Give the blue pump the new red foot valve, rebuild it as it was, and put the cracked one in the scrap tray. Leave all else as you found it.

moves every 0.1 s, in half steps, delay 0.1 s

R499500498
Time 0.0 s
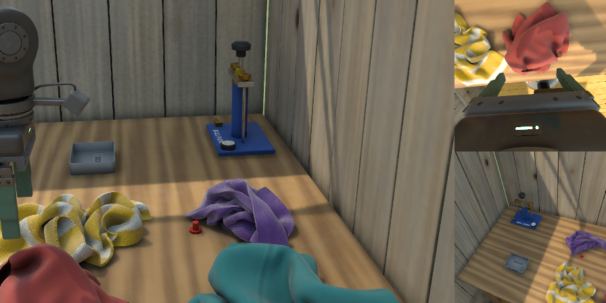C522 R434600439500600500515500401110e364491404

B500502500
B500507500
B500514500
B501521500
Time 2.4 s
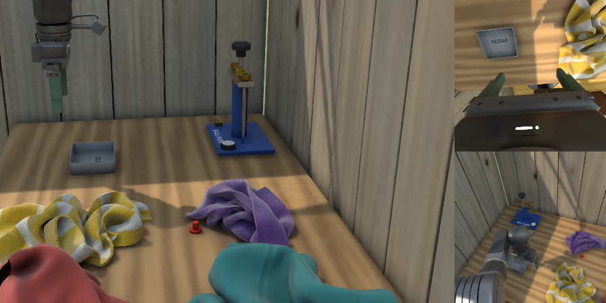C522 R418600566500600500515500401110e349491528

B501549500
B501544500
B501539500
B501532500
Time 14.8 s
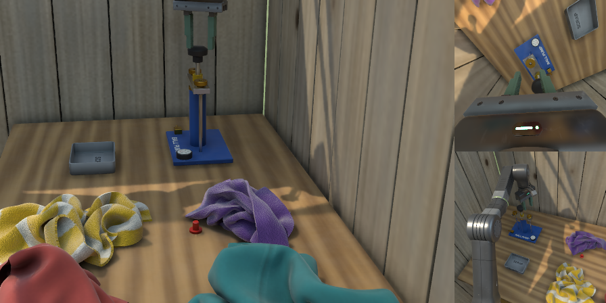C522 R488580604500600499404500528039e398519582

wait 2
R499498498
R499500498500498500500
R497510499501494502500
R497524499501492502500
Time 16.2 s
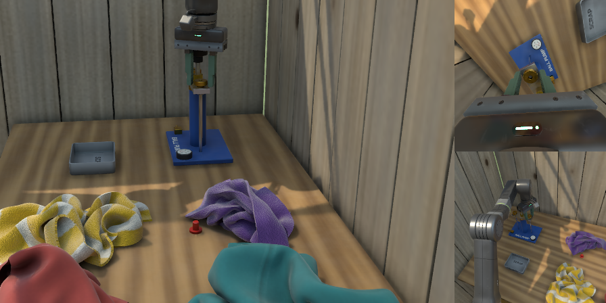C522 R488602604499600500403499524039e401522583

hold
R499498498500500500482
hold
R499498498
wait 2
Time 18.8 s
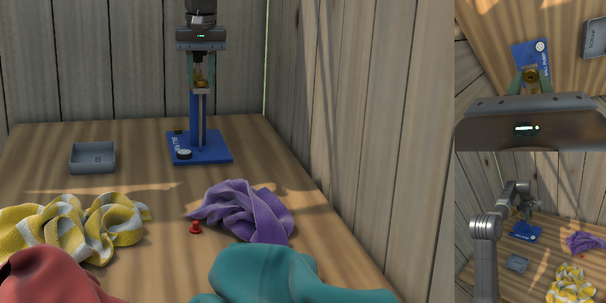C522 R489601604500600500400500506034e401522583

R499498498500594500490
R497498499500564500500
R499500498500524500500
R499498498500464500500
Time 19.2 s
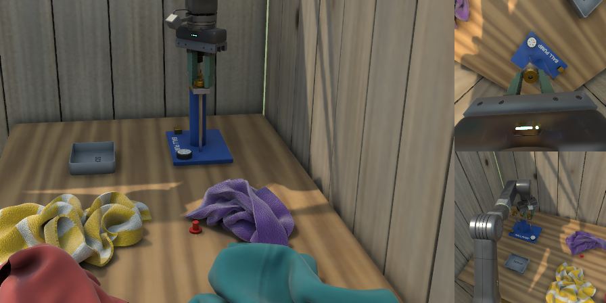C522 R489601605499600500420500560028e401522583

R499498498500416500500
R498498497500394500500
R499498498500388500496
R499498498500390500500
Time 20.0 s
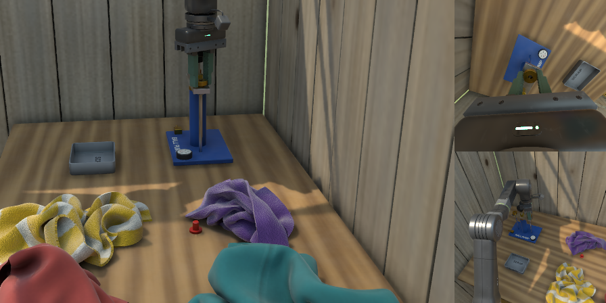C522 R488601605500600499429500430027e401522583

hold
R499498498500534500500
R499498498500586500500
R499498498500606500500
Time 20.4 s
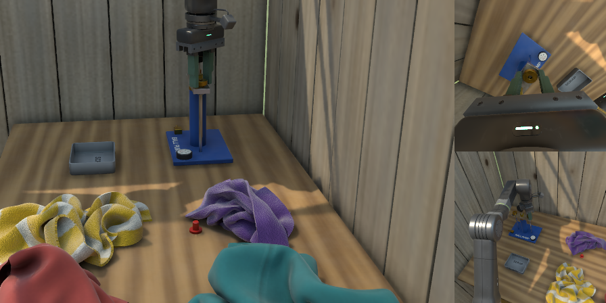C522 R489601605500600499428499431034e401522583

R499498498502610499500
R499498498502610499500
R497498499500610500500
R497498499500604500500
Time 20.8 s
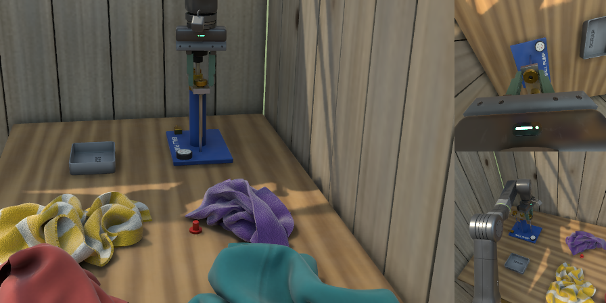C522 R489601604500600500401500517034e401522583

R499498498500594500490
R499498498500564500500
R499498498500524500500
R497498499500464500500
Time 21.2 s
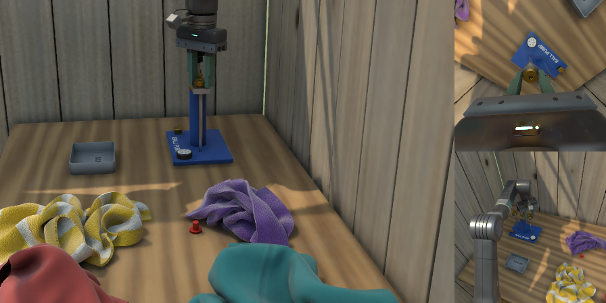C522 R489601605499600500420500560034e401522583

R497498499500416500500
R498498497500394500500
R498498497502390499500
R498498497500388500496
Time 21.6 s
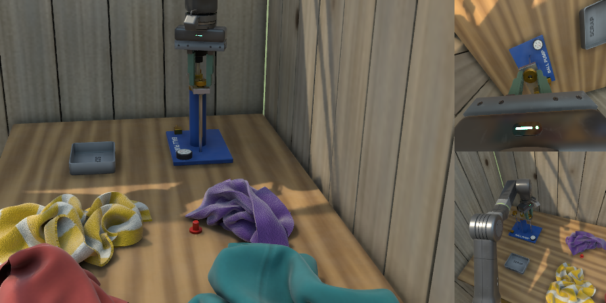C522 R489601605500600500400500502027e401522583

R498498497500390500500
R498498497500396500500
R499498496500406500510
R499498496500436500507
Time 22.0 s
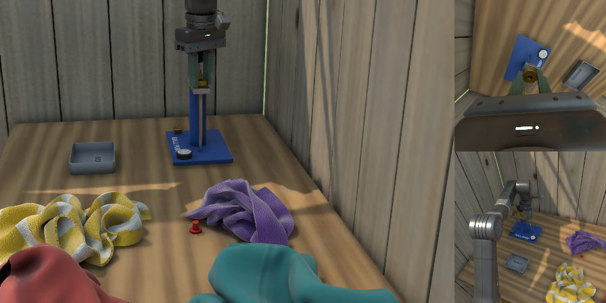C522 R488601605500600500429500430027e401522583

R501498497500468500500
hold
hold
hold
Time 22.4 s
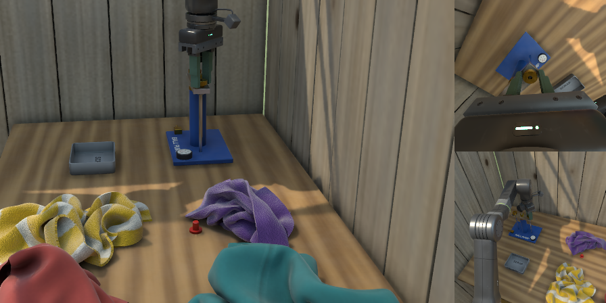C522 R489601604500600500446500416034e401522583

hold
R497498499
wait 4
R498498497500546500500
R498498497500592500500
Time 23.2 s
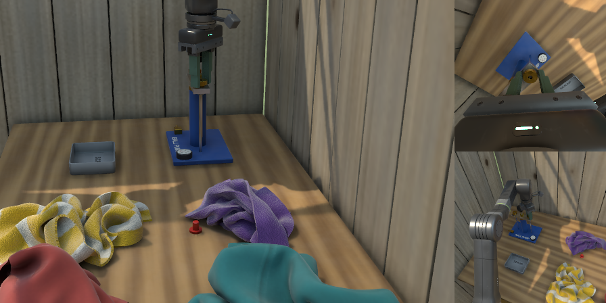C522 R489601605500600500442500418034e401522583

R497498499500608500500
R497498499500610500500
R499498498500610500500
R499498498499610498500
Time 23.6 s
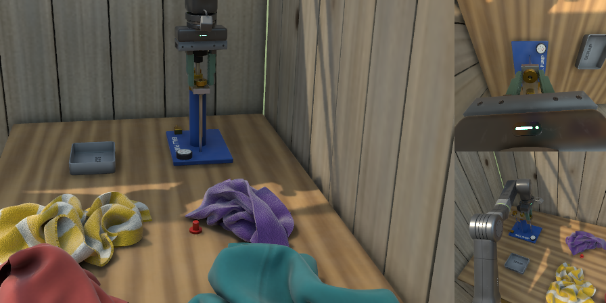C522 R488601605499600500401499486034e401522583

R499498498499604498500
R497498499500594500490
R499498498502564499500
R499498498502524499500
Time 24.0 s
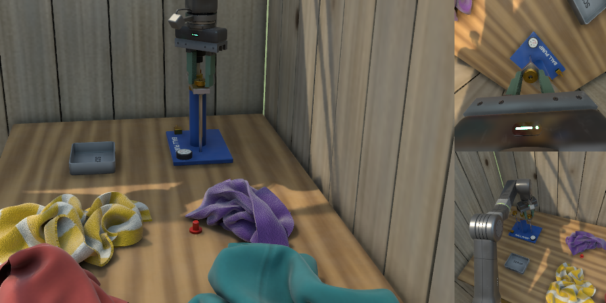C522 R489601605500600500419500558034e401522583

R497498499500464500500
R497500499500414500500
R499500498500394500500
R499500498500390500500
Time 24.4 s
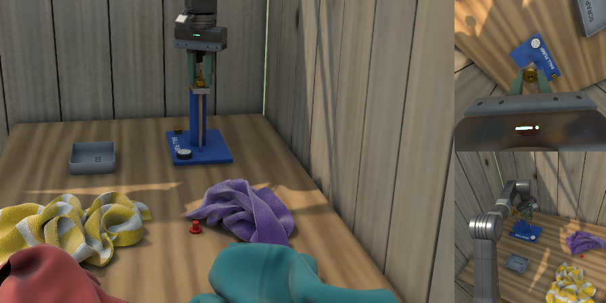C522 R488601605500600500403500523027e401522583

R499500498500390500496
R499500498500390500500
R499500498500396500500
R499500498500406500510
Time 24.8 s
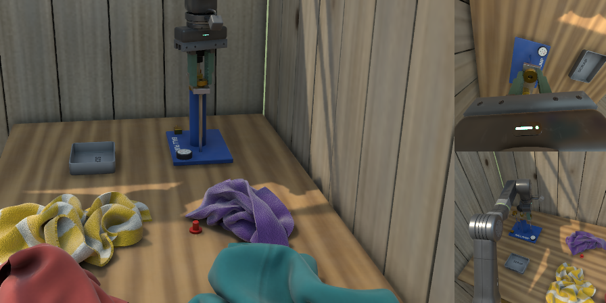C522 R489601605500600500417500444027e401522583

R498500497500436500507
R498500497500476500500
R499498498500534500500
R497496499500584500500
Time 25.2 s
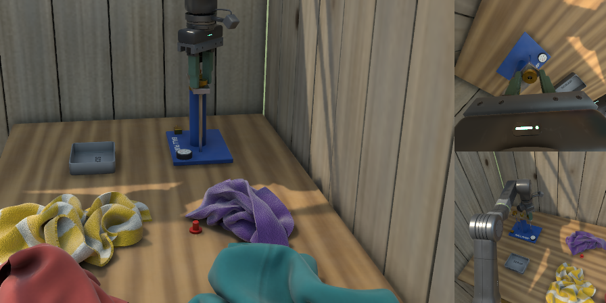C522 R489601604500600500440500420036e401522583

R497498499500608500500
R499498498500612500500
R499498498500610500500
R499498498500608500500
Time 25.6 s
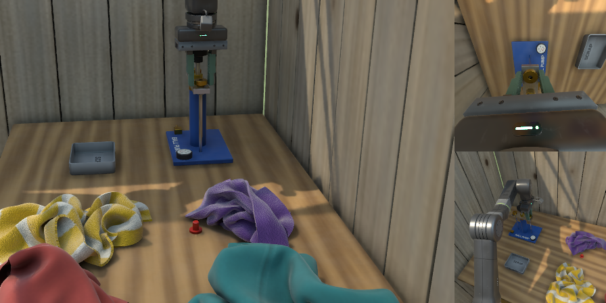C522 R489601604499600500401499486034e401522583

R497498499500604500500
R499498498499594498490
R499498498499564498500
R497498499502524499500
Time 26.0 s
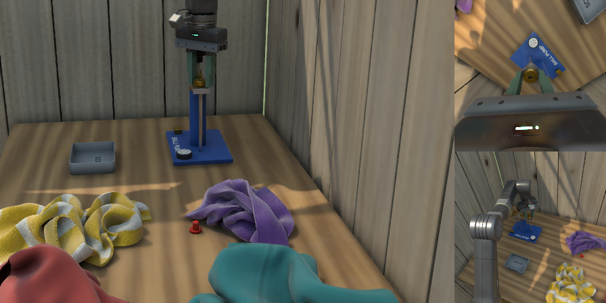C522 R489601604500600499417500555034e401522583

R497498499502464499500
R499498498500414500500
R499498498500394500500
R499498498500390500496
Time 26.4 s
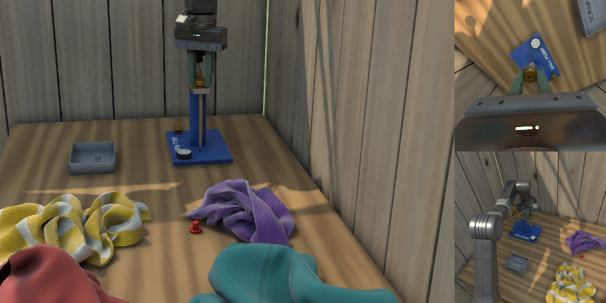C522 R488601605500600500403500523027e401522583

R499498498500390500500
R499498498500390500500
R499498498500396500500
R499498498500406500510
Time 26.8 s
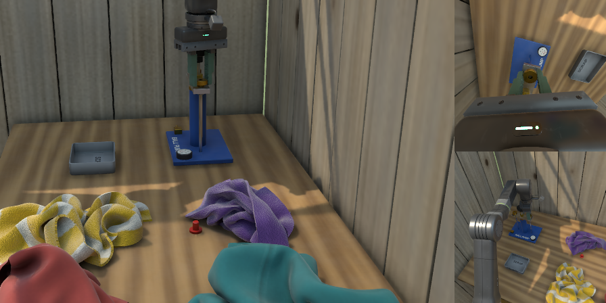C522 R489601605500600500417500444027e401522583

R499498498500436500507
R498498497500468500500
hold
R497498499500498500500
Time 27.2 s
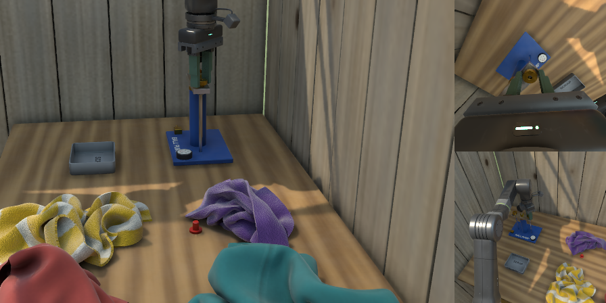C522 R489601604500600500446500416034e401522583

hold
hold
R499498498
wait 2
R499498498500546500500
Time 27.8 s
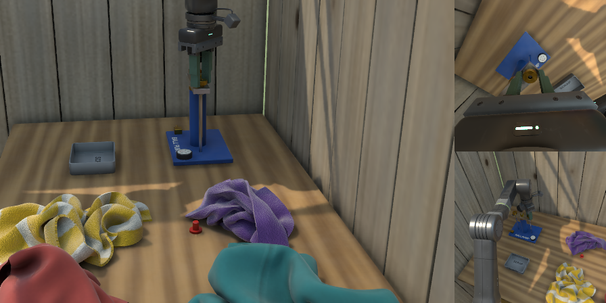C522 R489601605500600500446500416034e401522583

R499498498500592500500
R499498498500610500500
R496498498500610500500
R496498498499610498500
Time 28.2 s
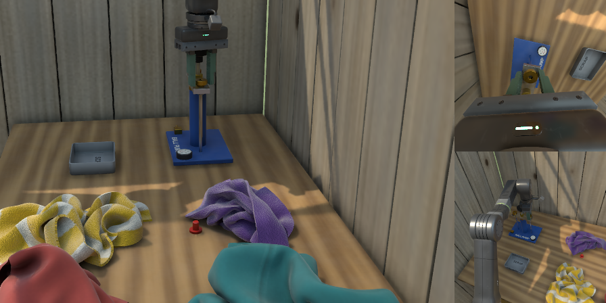C522 R489601605499600500406499466034e401522583

R499498498499610498500
R499498498502604499500
R499500498502594499490
R497498499500564500500
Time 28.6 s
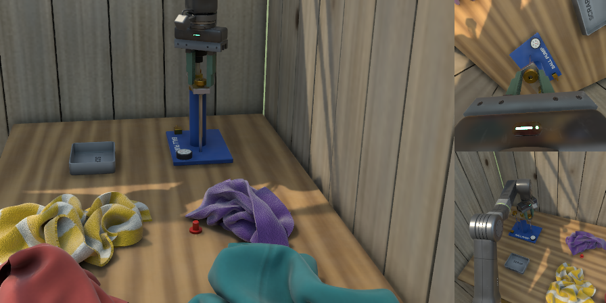C522 R489601604500600500410500543034e401522583

R497498499500524500500
R499498498500464500500
R499498498500414500500
R499498498500394500500
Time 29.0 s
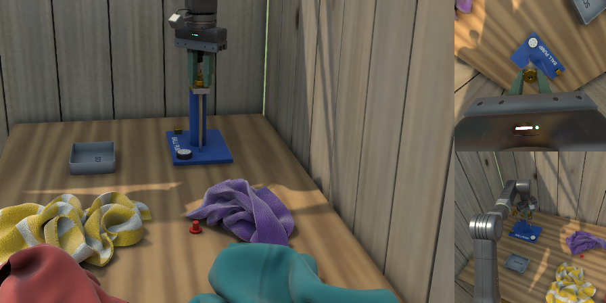C522 R488601605499600500409500542027e401522583

R499498498500390500500
R499498498500390500496
R499498498500390500500
R499498498500394500500
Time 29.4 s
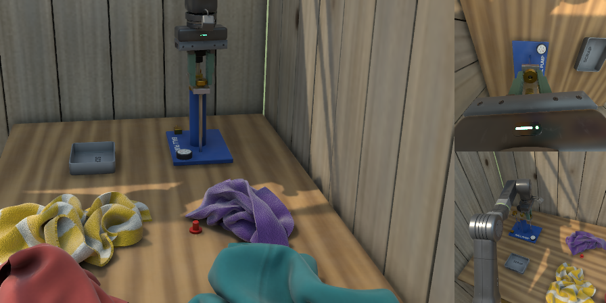C522 R489601605500600500408500462027e401522583

R499498498500406500510
R499498498500438500507
hold
R498498497500534500500
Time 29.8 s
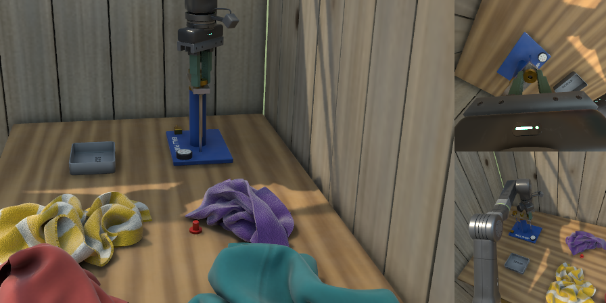C522 R489601605500600500443500418027e401522583

R498498497500584500500
R497498499500606500500
R497498499502610499500
R497498499502612499500
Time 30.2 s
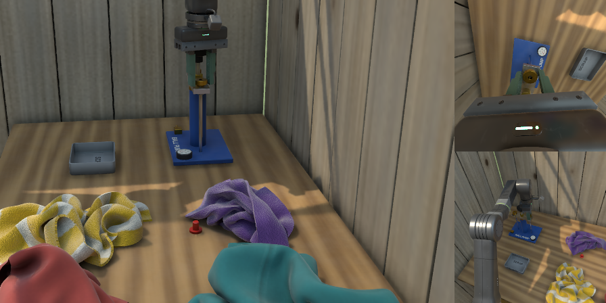C522 R489601605500600500406499465034e401522583

R499498498500610500500
R499500498500604500500
R499500498500594500490
R497496499500564500500
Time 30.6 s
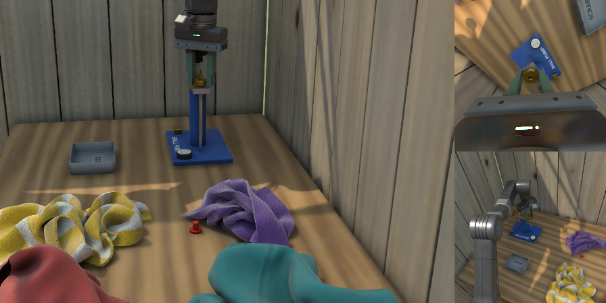C522 R489601605500600500410500543034e401522583

R497498499500524500500
R499498498500464500500
R499498498500414500500
R499498498500394500500
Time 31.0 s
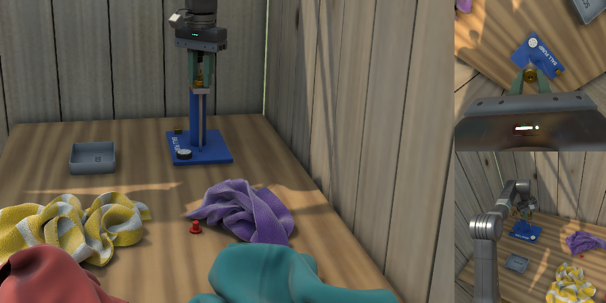C522 R488601605499600500409499542027e401522583

R499498498500390500500
R499498498500390500496
R499498498500390500500
R499498498500394500500
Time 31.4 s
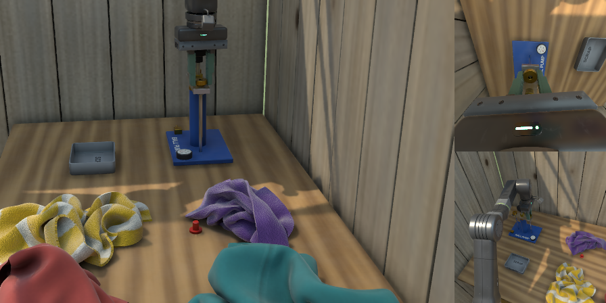C522 R489601605500600499408500462027e401522583

R499498498500406500510
R498498497500438500507
R498498497500468500500
hold
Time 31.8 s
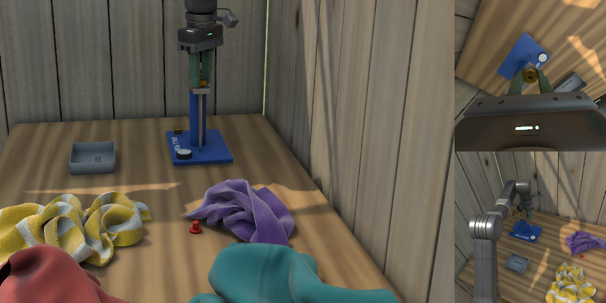C522 R489601604500600499444499417037e401522583

hold
hold
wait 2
R497498499500546500500
R497498499502592499500
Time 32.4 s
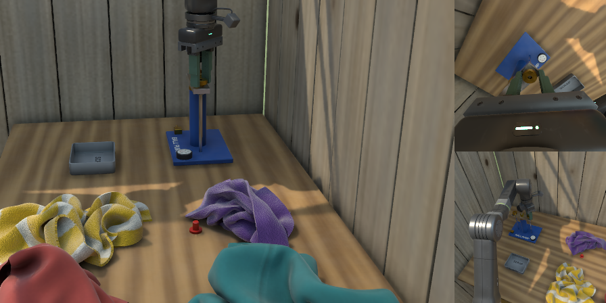C522 R489601604500600499446499416034e401522583

R499498498502608499500
R499498498500610500500
R499500498500610500500
R497498499500610500500
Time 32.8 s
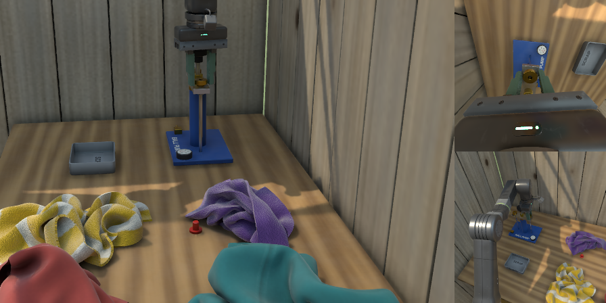C522 R489601604500600500403500475034e401522583

R497498499500604500500
R499498498500594500490
R499498498500564500500
R499498498502524499500
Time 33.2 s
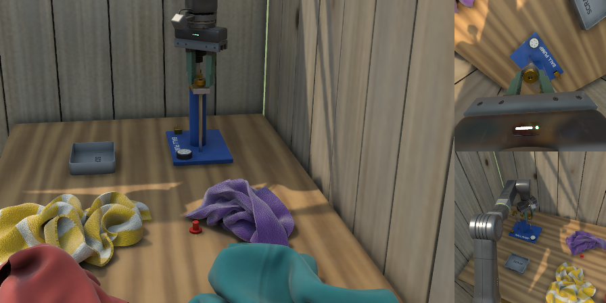C522 R489601605499600500414500550034e401522583

R499498498502464499500
R499498498500416500500
R499498498499394498500
R499498498500388500500
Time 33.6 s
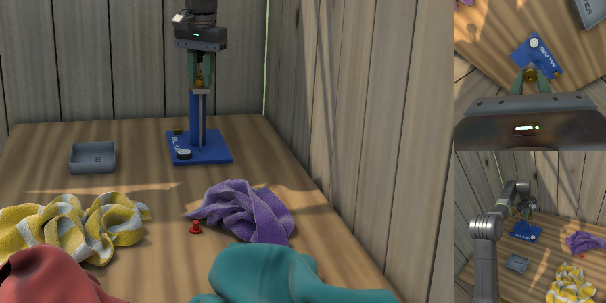C522 R488601605499600500406499533027e401522583

R499498498500388500496
R499498498500390500500
R499498498500396500500
R499498498500406500510
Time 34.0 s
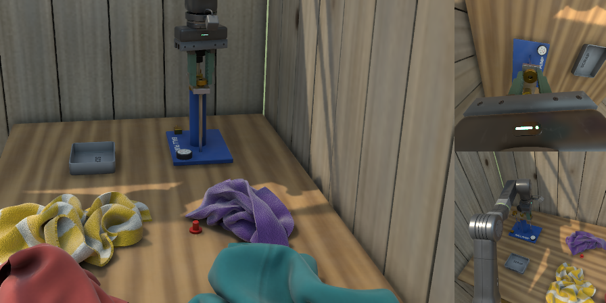C522 R489601605500600500412500452027e401522583

R498498497500438500507
hold
R498498497500534500500
R497498499500584500500
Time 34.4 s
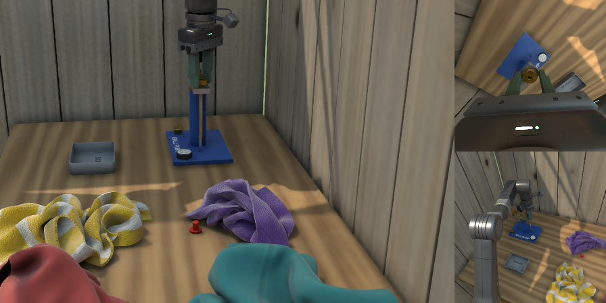C522 R489601604500600500443500418037e401522583

R497498499500606500500
R499498498500610500500
R499498498500610500500
R499498498500610500500
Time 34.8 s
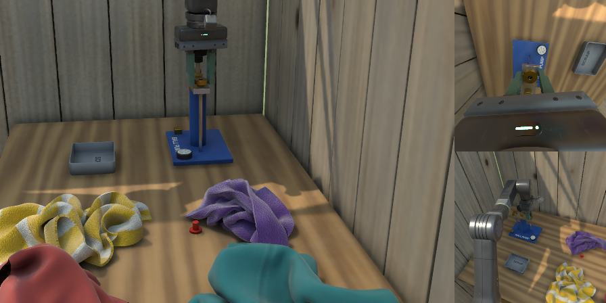C522 R489601604499600500403499475034e401522583

R497498499500606500500
R497498499499594498490
R499498498499562498500
hold
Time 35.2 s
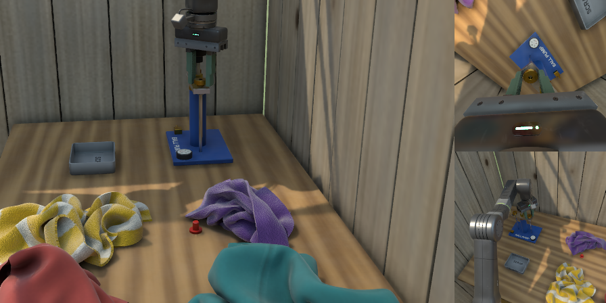C522 R489601604499600500414500551034e401522583

R499498498502466499500
R497498499502416499500
R499498498500394500500
R499498498500390500500
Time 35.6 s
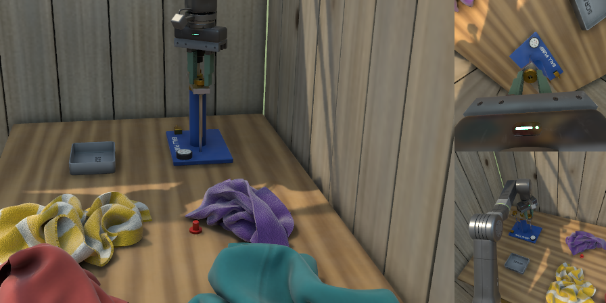C522 R488601605500600500406500533027e401522583

R499498498500388500496
R499498498500390500500
R499498498500396500500
R499498498500406500510
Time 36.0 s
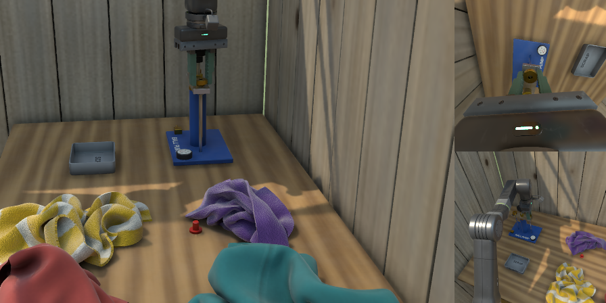C522 R489601605500600500412500452027e401522583

R499498498500436500507
R498498497500468500500
hold
R499498498500498500500
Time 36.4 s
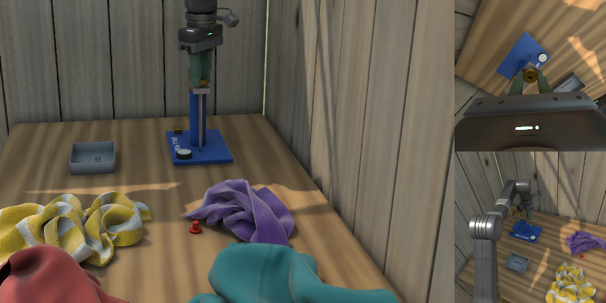C522 R489601605500600500445500416035e401522583

hold
hold
hold
hold
R497498499500546500500
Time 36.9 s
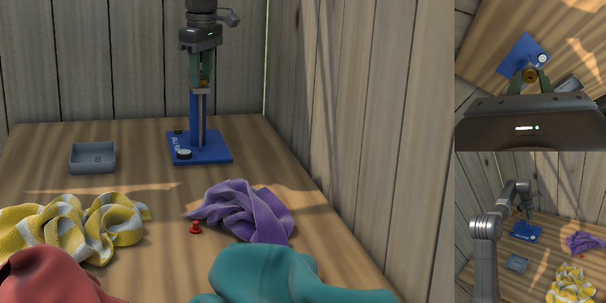C522 R489601605500600500446500416034e401522583

R497498499500592500500
R499498498500608500500
R498498497500610500500
R498498497500612500500
